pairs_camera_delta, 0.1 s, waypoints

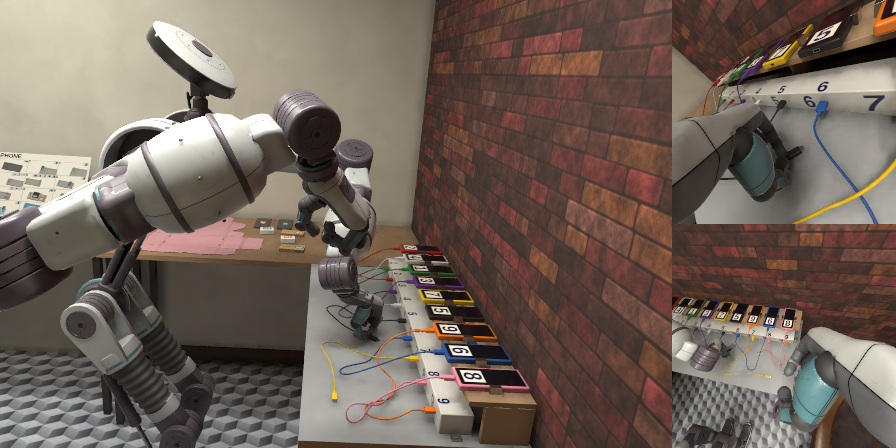R -26 31 921, -40 61 68, 88 47 10, 10, tips 24 37 133, 26 80 135, 9 55 93. L 85 316 1445, -4 95 31, -62 22 -76, 0, tips 24 -48 134, 28 -66 135, 9 -54 87. Base. Camera 707, 6 -96 -28

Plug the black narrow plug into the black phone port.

R: position x=+0 y=+0 z=+0 grip=+1 thumb thumb_x=+0 thumb_y=-1 thumb_z=+0 index index_x=+0 index_y=+0 index_z=+0 middle middle_x=+0 middle_y=+0 middle_z=+0 | L: position x=+3 y=-62 z=-18 rotation rx=+0.3 ry=-5.5 rz=-0.7 thumb thumb_x=+4 thumb_y=-22 thumb_z=-14 index index_x=+5 index_y=+21 index_z=-14 middle middle_x=+0 middle_y=+0 middle_z=-8 | base forward=+0 left=+0 turn_left=+0.0
